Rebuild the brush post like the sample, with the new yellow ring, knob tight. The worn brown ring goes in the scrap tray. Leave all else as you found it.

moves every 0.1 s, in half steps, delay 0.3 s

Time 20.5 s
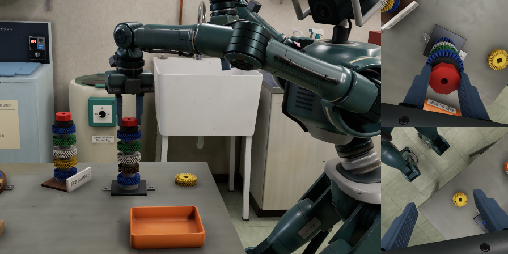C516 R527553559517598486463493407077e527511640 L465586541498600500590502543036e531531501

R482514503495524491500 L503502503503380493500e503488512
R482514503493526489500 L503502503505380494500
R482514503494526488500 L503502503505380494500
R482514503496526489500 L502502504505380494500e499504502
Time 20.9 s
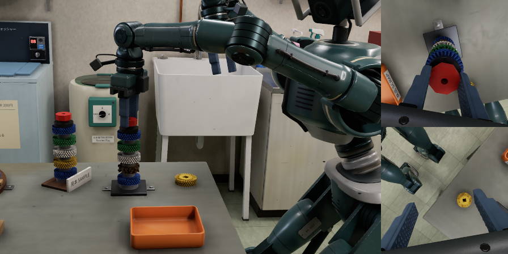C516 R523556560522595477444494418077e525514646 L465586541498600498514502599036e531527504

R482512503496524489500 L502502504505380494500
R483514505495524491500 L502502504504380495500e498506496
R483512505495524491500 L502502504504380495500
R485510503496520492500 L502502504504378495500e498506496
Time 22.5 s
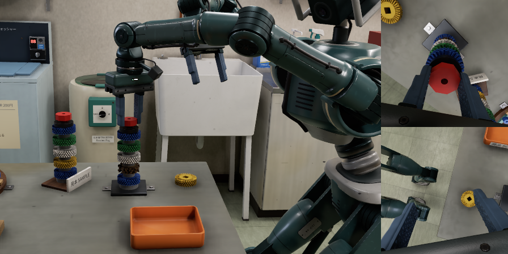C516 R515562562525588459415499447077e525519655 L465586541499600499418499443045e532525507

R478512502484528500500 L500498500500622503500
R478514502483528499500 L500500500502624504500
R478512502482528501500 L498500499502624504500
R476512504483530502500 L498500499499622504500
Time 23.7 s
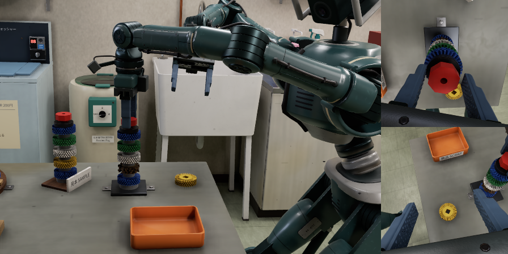C516 R501570564489568428401490505077e533524673 L466586541500600500534500594049e529534501

R475512506483528502500e522460489 L500500500500618503500e500504497
R481510505487522500500e519456479 L500500500500594503500
R486508504490516500500e520454472 L500500500500568503500
R493508505494512498500e511472483 L500500500502554501500
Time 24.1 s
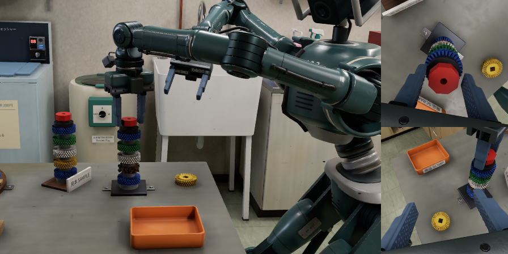C516 R496572565473559424404490527077e537518673 L466586541500600500595500531049e529536500

R493508505494512498500e497506503 L500500500502552501500
R489508501493514499500e479546527 L499500502500562503500
R480508502487520500500e464594545 L500502500500590503500
R474506507483526502500e464608545 L498500499500612503500
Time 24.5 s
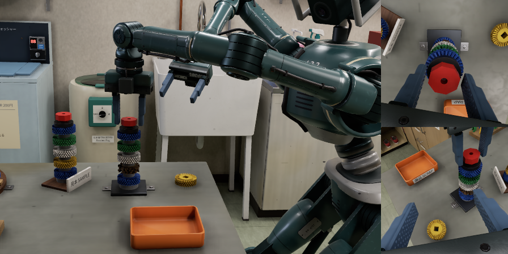C516 R493574566465554424408493538077e539513670 L466586541500600500598500481049e529536500

R474508510483528502500 L498500499499620504500
R482506506486522502500 L500500500499624504500
R489504504492514501500 L501500498499622504500
R492502504494508501500 L500500500500604503500
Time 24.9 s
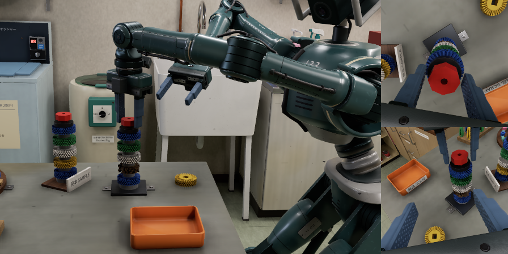C516 R489576567453547425415497552077e533532678 L465586541500600500564500423049e528538499

L500500500499558502500
L500500500500520500500
hold
hold
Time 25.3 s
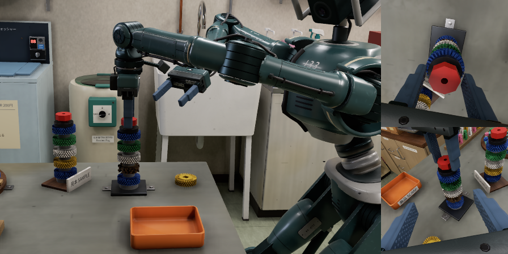C516 R487577568445542428420500560077e531538679 L466586541500600500491500400049e528540499

L500500500500488500460
L500500500500470500460
L500500500500432497460
L500500500500398497462
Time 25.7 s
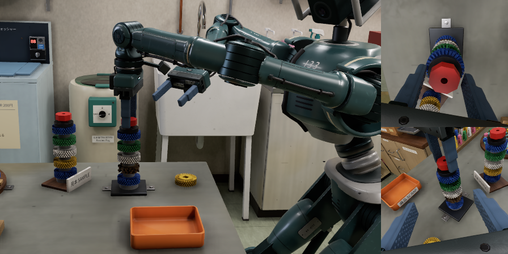C516 R487577568445542428420500560077e531538679 L466586541500600500488500401049e528540499

L500500500500382497500e503486503
L500500500501378496500
L500500500501376496500
L500500500501376496500
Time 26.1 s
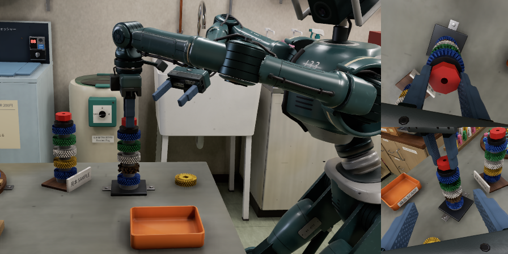C516 R487577568445542428420500560077e531538679 L466586541500600500543500410037e528538499

L500500500499376494500
L500500500499378494500
L502500501501376493500
L502500501502376494500e502486507
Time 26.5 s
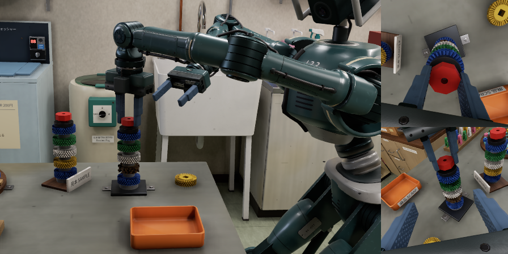C516 R487577568445542428420500560077e531538679 L466586541499600500597501477036e529536499

L502500501502376494500
L502500501502376494500
L502500501503376493500
L502500501505376494500
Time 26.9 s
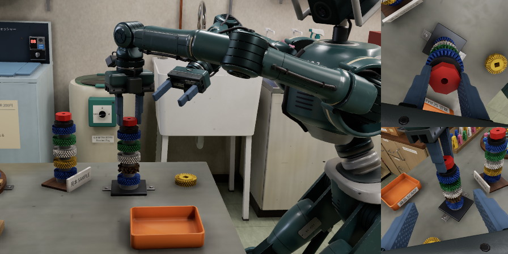C516 R487577568445542428420500560077e531538679 L465586541499600499585502552036e529535500

L502500501504378495500
L500500503504376495500
L500500503504376495500e504488508
L500500503504376495500
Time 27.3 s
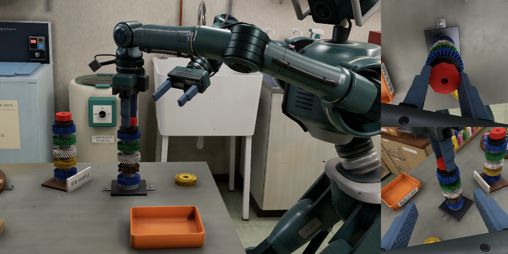C516 R487577568445542428420500560077e531538679 L465586541499600498501502600036e530532502

L500500503503378497500
L500500503501376496500
L500500503502376494500
L500500503502378494500
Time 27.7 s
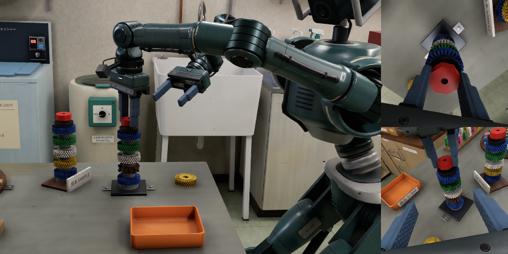C516 R487577568445542428420500560077e531538679 L466586541500600499430500571036e531530503

L500500503502378494500e505486517
L500500503502386494500
L500500503502426494500
hold
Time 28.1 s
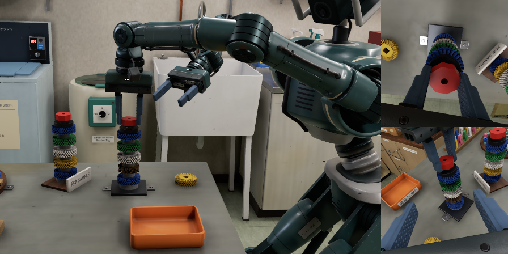C516 R487577568445542428420500560077e531538679 L466586541499600499402498479036e532526505

L500500503503494497500
hold
hold
L500500503503514497513
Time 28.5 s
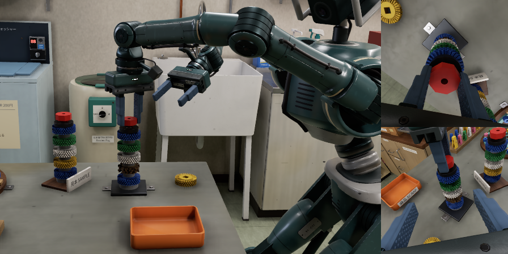C516 R487577568445542428420500560077e531538679 L466586541499600499421498439036e533524506

L500500503503532497500
L502502501501568498500
L501500498502602501500
L501500498500620503500
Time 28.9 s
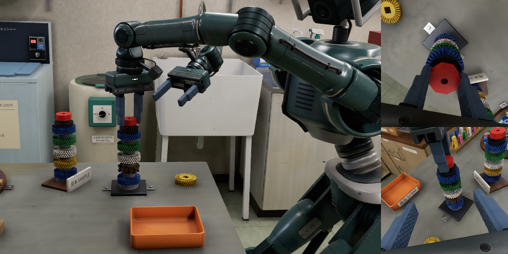C516 R487577568445542428420500560077e531538679 L466586541499600499418499443044e532525506

L498500499500622503500
L500500500502622504500
L500500500501622506500
L500500500501624506500e498506493
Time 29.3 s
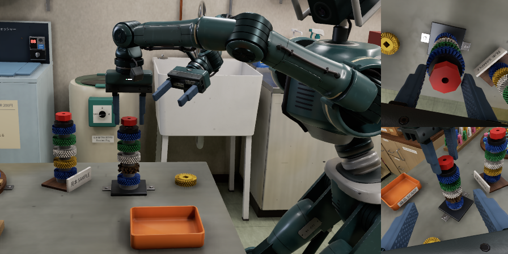C516 R487577568445542428420500560077e531538679 L466586541500600500401500514049e531529504

L500500500499624504500
L500500500500622503500
L500500500500624503500
L498500499499622504500
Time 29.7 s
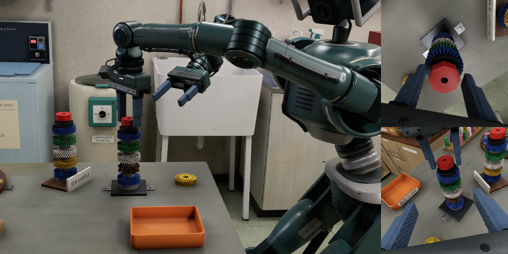C516 R487577568445542428420500560077e531538679 L466586541500600500439500579049e531530502

L500500500499624504500
L500500500500622503500
L500500500502622504500
L501500498502624504500e497506495
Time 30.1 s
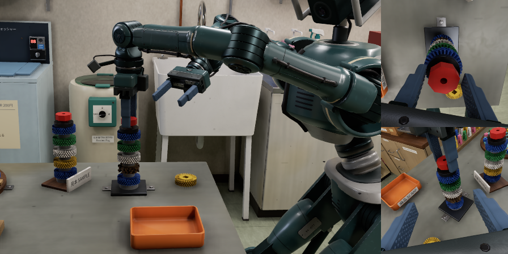C516 R487577568445542428420500560077e531538679 L466586541500600500524500597049e530533501

L500500500500624503500
L500500500499622504500
L500500500499622504500
L500500500500624503500
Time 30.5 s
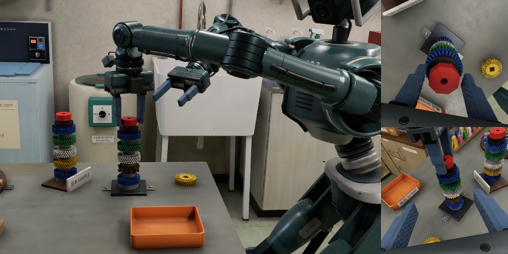C516 R487577568445542428420500560077e531538679 L466586541500600500591500541049e529535500

L500500500500622503500
L500500500502622504500
L498500499500622503500e501504498
L500500500499624504500
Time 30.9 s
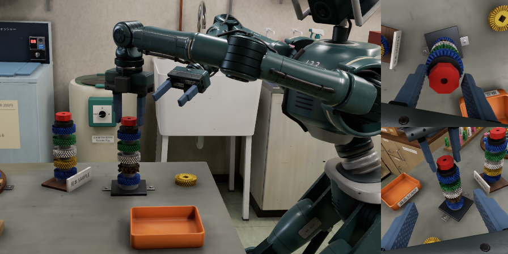C516 R487577568445542428420500560077e531538679 L466586541500600500583500445049e528538499

L500500500499616504500
L501500498500574503500
L500500500500530500500
hold
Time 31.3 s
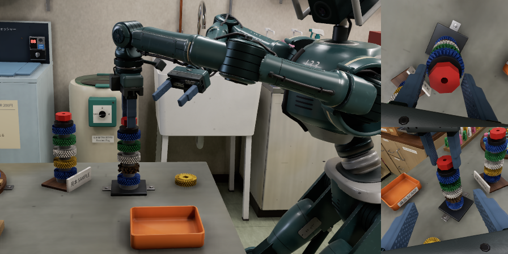C516 R487577568445542428420500560077e531538679 L466586541500600500510500401049e528539499

hold
L498500499500486500460
L498500499500470500460
L500500500501434498460
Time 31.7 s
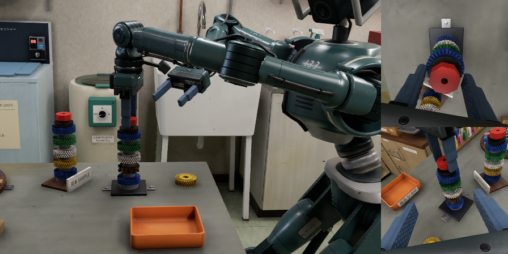C516 R487577568445542428420500560077e531538679 L466586541500600500487500401049e528540499

L500500500500398497490
L502500501501380496490
L500500500501376496490e505484504
L500500500501376496500
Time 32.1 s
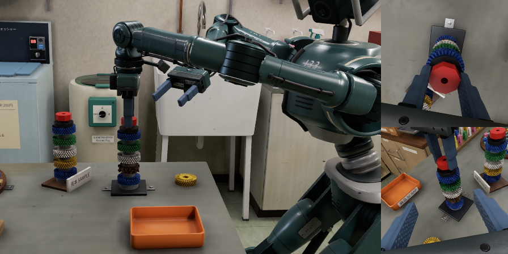C516 R487577568445542428420500560077e531538679 L466586541500600500521500402037e528539499

L500500500500376497500
L500500500499378494500
L502500501501378493500
L502500501501376493500
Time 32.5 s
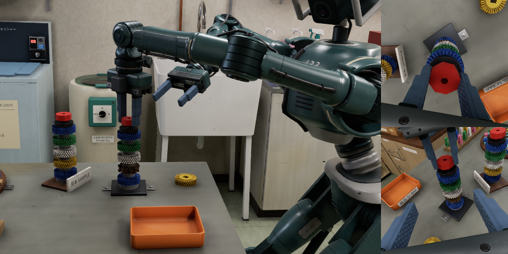C516 R487577568445542428420500560077e531538679 L466586541499600500584501446036e529537499

L502500501502374494500
L502500501502374494500
L502500501502378494500
L502500501503376493500
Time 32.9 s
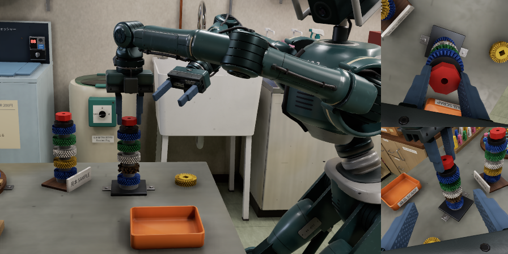C516 R487577568445542428420500560077e531538679 L466586541499600499591501542036e529534500

L502500501505378494500
L500500503504376495500e504486508
L500500503504376495500
L500500503504376495500
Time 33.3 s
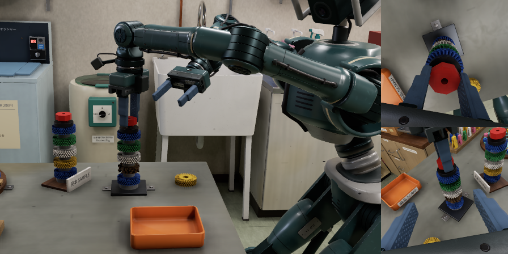C516 R487577568445542428420500560077e531538679 L466586541499600498523502597036e530533501

L500500503504378495500
L500500503503378497500
L500500503501378496500
L500500503502376494500
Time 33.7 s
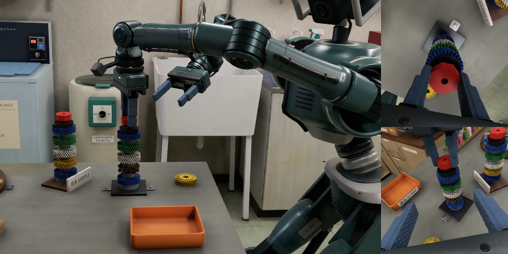C516 R487577568445542428420500560077e531538679 L466586541500600499438500578036e531530503

L500500503502376494500
L500500503502376494500e505484517
L500500503502386494500
L500500503502426494500
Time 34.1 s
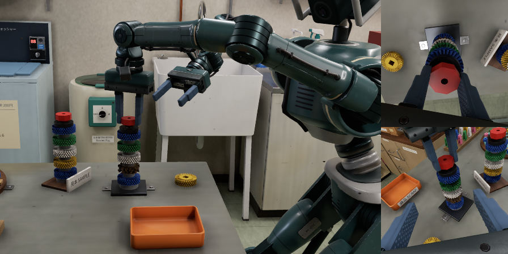C516 R487577568445542428420500560077e531538679 L466586541499600500401499512036e531528503

hold
hold
L500500503503500497500
hold
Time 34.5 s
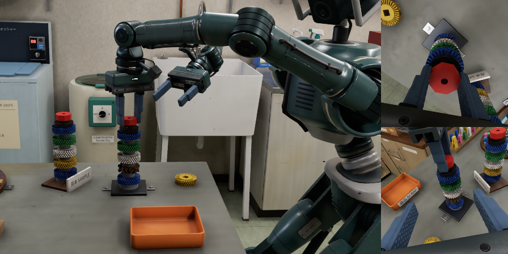C516 R487577568445542428420500560077e531538679 L466586541499600499421498439036e533525506

hold
L500500503503514497513
L500500503501532498500
L500500503501568498500
L501500498502602501500
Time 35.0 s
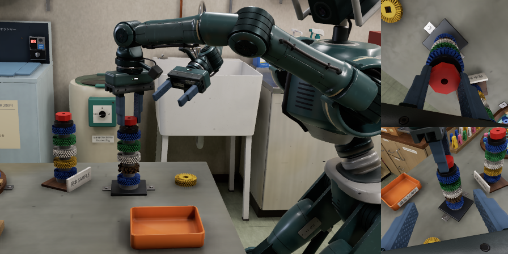C516 R487577568445542428420500560077e531538679 L466586541499600499419498441036e532525506

L500500497500620503500
L501500498500622503500
L500500500500624503500
L500500500500624503500
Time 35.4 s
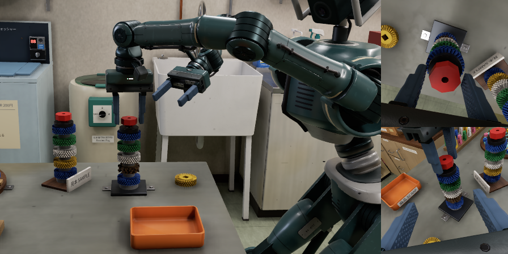C516 R487577568445542428420500560077e531538679 L466586541500600500400500490049e532527505

L500500500501624506500
L500500500501624506500e498506493
L500500500499624504500
L500500500499624504500
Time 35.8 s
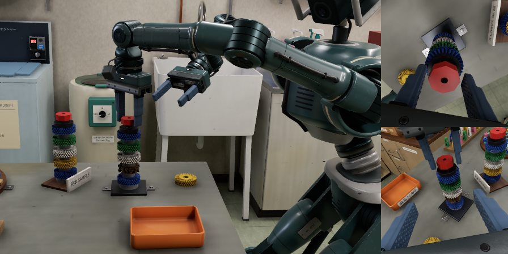C516 R487577568445542428420500560077e531538679 L466586541500600500430500572049e531530503

L498500499500622503500
L500500497500622503500
L500500500500622503500
L500500500502622504500
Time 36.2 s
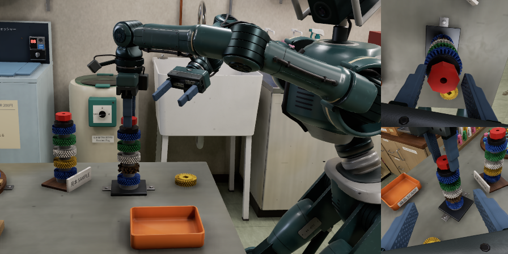C516 R487577568445542428420500560077e531538679 L466586541500600500524500597049e530533501

L500500500502622504500
L500500500499624504500e500504497
L500500500499624504500
L500500500499622504500
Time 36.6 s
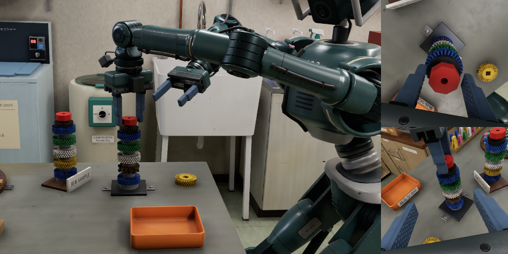C516 R487577568445542428420500560077e531538679 L466586541500600500586500552049e529535500

L500502500500622503500
L500500500500624503500
L500500500500624503500
L500500500500624503500
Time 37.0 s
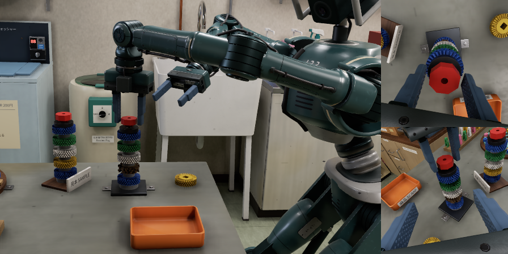C516 R487577568445542428420500560077e531538679 L466586541500600500589500455049e528537499

L500500500500622503500e503500500
L500500500502614504500
L500500500500574503500
hold
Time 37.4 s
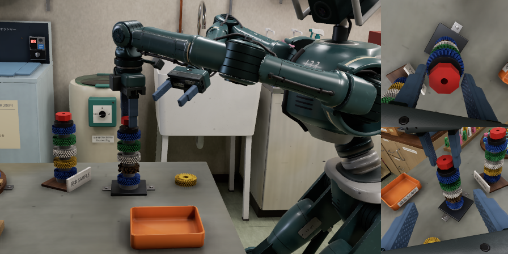C516 R487577568445542428420500560077e531538679 L466586541500600500520500402049e528539499

hold
L500500500500500500500
hold
hold
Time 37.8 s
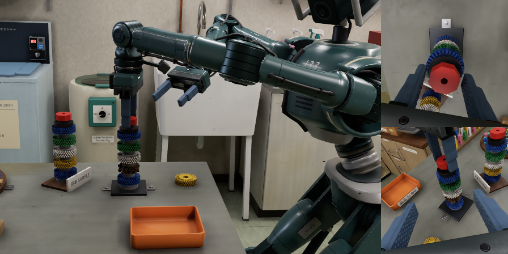C516 R487577568445542428420500560077e531538679 L466586541500600500487500401049e528539499

L500500500500488500460
L500498500500470500460
L500498500500434497460
L500500500500398497461
L500500500500380497500
L500500500500378497500
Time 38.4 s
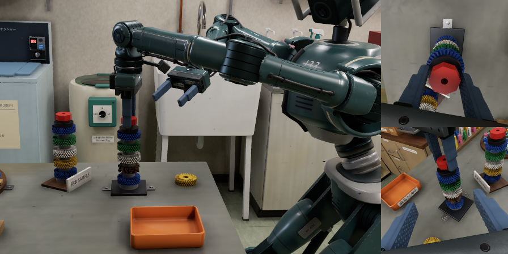C516 R487577568445542428420500560077e531538679 L466586541500600500503500400038e528539499

L500500500501378496500
L500500500501376496500
L500500500499376494500
L500500500499376494500
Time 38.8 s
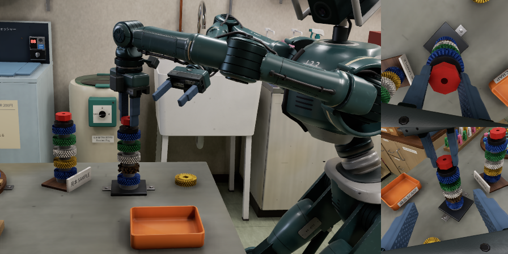C516 R487577568445542428420500560077e531538679 L466586541499600500577500436037e529538499

L500500500499376494500e504484508
L500500500501378496500
L502500501501378496500
L502500501501376496500
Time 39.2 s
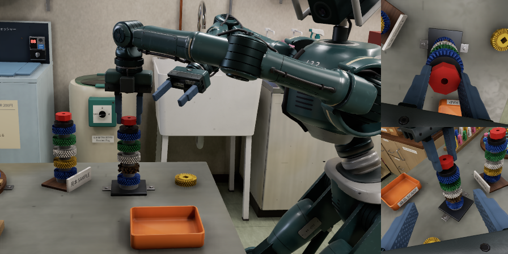C516 R487577568445542428420500560077e531538679 L466586541500600500598500521036e529535500

L502500501502376494500
L502500501502376494500
L502500501504376495500
L502500501503376497500
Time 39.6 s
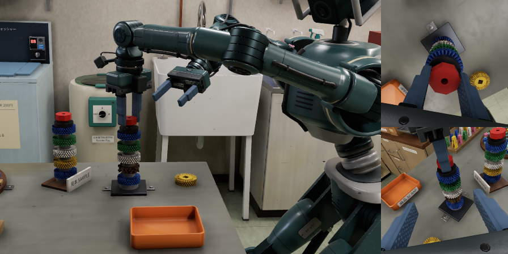C516 R487577568445542428420500560077e531538679 L465586541499600499544501590036e530533501

L502500501501376496500e505486509
L500500503502378494500
L500500503501378496500
L500500503501378496500
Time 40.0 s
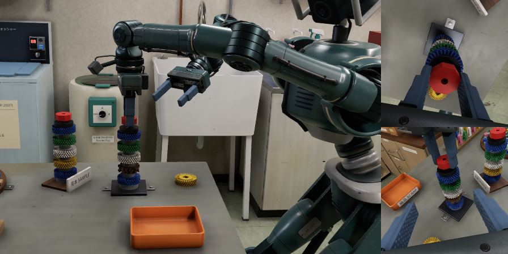C516 R487577568445542428420500560077e531538679 L465586541499600499457500590036e530530502

L500500503501378496500
L500500503502376494500
L500500503502376494500
L500500503502384494500e503486518
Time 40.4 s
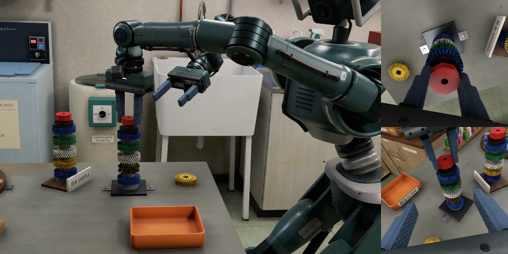C516 R487577568445542428420500560077e531538679 L465586541499600500406499534036e531528503

L500500503502428494500
L500500503502472494500
hold
L500500503503500497500
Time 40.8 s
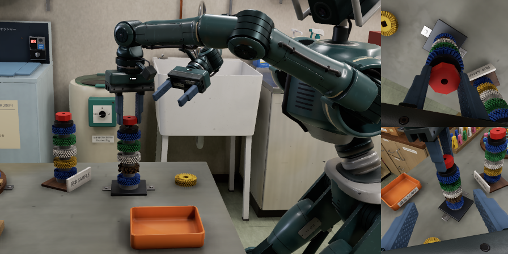C516 R487577568445542428420500560077e531538679 L466586541498600499418498443036e533525506

hold
hold
L500500503504512498513
L500500503503530500500
L500500503503566500500
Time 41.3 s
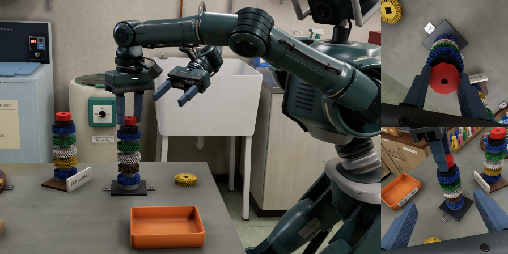C516 R487577568445542428420500560077e531538679 L466586541499600499421498439036e532525506

L500500500502598501500
L498500499500612503500
L500500500500616503500
L500500500500618503500
